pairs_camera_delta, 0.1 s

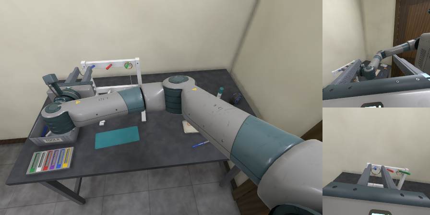R -303 -143 630, -11 -66 74, 99 -9 7, 36. L -351 13 260, 84 -36 41, 55 55 -63, 128. Camera 1598, 0 -66 -75

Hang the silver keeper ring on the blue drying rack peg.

R: position x=-2 y=-7 z=+15 grip=-10 | L: position x=+0 y=+0 z=+0 rotation rx=+0.0 ry=+0.0 rz=+0.0
